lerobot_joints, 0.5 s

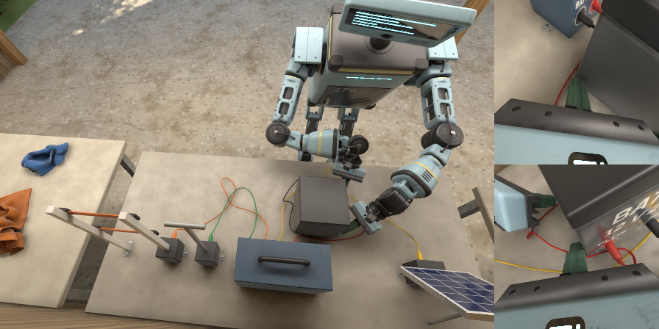R joints 83 19 -73 109 17 -104 89, 546 -65 60, 67 -17 -72, -29 -96 -5, 0. L joints 102 5 -89 49 97 -41 -25, 693 -61 46, 34 -60 -72, -88 -48 -2, 0. Torso joints 423. Base. Camera 981 -383 997, -50 -6 -86, -9 100 -2
{"right_j1.pos": 82.8, "right_j2.pos": 18.6, "right_j3.pos": -73.5, "right_j4.pos": 108.6, "right_j5.pos": 17.0, "right_j6.pos": -103.9, "right_j7.pos": 88.9, "right_grip.pos": 0, "left_j1.pos": 102.4, "left_j2.pos": 5.0, "left_j3.pos": -88.9, "left_j4.pos": 49.2, "left_j5.pos": 96.9, "left_j6.pos": -40.6, "left_j7.pos": -25.4, "left_grip.pos": 0, "t1.pos": 423.1, "forward.pos": 0.0, "left.pos": 0.0, "turn_left.pos": 0.0}

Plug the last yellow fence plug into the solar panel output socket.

{"right_j1.pos": 82.8, "right_j2.pos": 21.5, "right_j3.pos": -72.8, "right_j4.pos": 110.0, "right_j5.pos": 16.5, "right_j6.pos": -105.7, "right_j7.pos": 88.9, "right_grip.pos": 0, "left_j1.pos": 101.6, "left_j2.pos": 0.4, "left_j3.pos": -87.8, "left_j4.pos": 44.9, "left_j5.pos": 97.7, "left_j6.pos": -40.3, "left_j7.pos": -27.7, "left_grip.pos": 0, "t1.pos": 423.2, "forward.pos": -0.1, "left.pos": 0.1, "turn_left.pos": 0.0}
